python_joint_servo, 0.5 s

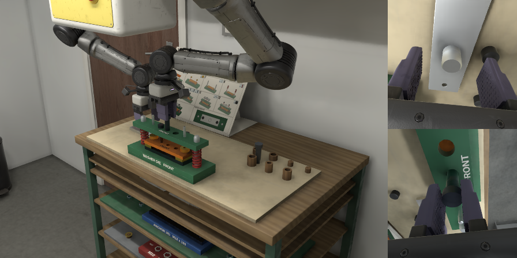R joints 45 15 -108 124 38 -93 26, 175 1 182, 0 0 -100, -100 1 0, 22. L joints 28 49 -85 110 35 -67 -21, 284 228 70, 0 0 -100, 100 -2 0, 66. Torso joints 591. Base. Camera -620 -875 635, 66 64 -39, 69 -73 -1
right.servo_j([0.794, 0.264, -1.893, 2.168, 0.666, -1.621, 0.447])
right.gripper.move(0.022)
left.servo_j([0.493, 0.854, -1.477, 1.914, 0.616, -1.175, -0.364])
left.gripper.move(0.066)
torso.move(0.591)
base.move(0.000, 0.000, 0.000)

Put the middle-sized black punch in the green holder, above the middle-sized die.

right.servo_j([0.755, 0.270, -1.926, 2.069, 0.611, -1.536, 0.406])
right.gripper.move(0.013)
